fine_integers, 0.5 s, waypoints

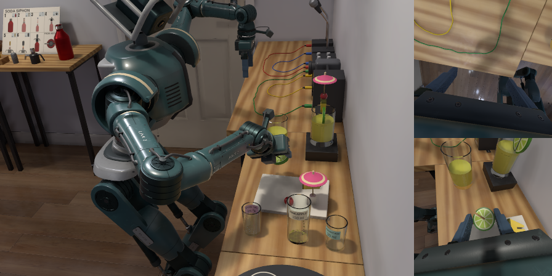R 442 -77 86, 26 68 -69, 96 -10 27, 48. L 281 390 182, 0 0 -100, 0 -100 0, 110. Base. Camera 531 -1125 742, -24 84 -49, 97 23 -8
44176,-7689,8568,-18460,-18683,-10398,4784,28113,38975,18211,-31410,1,0,11000,0,0,0

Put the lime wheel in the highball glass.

44078,-2404,12706,-10944,-24970,-13645,4447,28117,38987,18203,-31410,4,1,11000,-18,-22,-1
